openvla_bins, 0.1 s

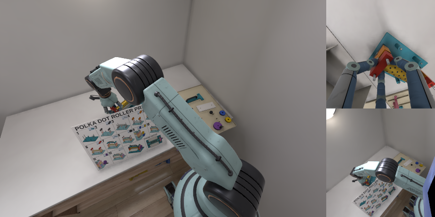R -299 8 782, 0 55 83, 53 -71 47, 28, tips 0 -16 147, 21 17 148, -19 13 148. Base. Head -26 54. Camera 732, 0 -58 -81

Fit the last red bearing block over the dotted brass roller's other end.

128 128 128 128 128 128 24 128 125 130 128 128 128 126 130 129 128 128 128 128 128
